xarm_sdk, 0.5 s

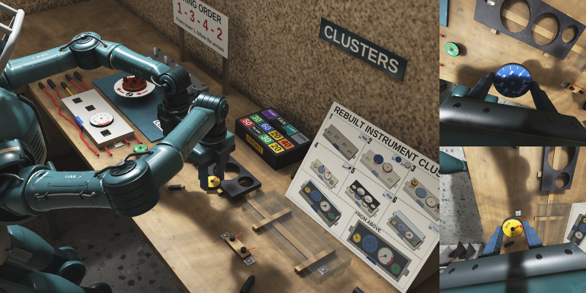R 478 -296 188, 1 0 -100, 97 26 1, 42. L 486 -89 146, -1 0 -100, 24 -97 0, 76. Base. Camera 8 -1168 1049, 39 69 -61, 87 -49 0
right.set_servo_cartesian([478.1, -296.4, 187.6, 179.7, 0.1, 105.1])
right.set_gripper_position(326)
left.set_servo_cartesian([485.5, -89.1, 146.1, -179.9, 0.4, 14.2])
left.set_gripper_position(591)
base.move(0.0, 0.0, 0.0)

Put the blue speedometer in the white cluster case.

right.set_servo_cartesian([477.5, -295.7, 188.5, 179.3, -0.2, 105.1])
right.set_gripper_position(237)
left.set_servo_cartesian([485.2, -88.6, 146.5, -180.0, 0.4, 14.2])
left.set_gripper_position(504)
base.move(24.9, 52.8, 16.4)
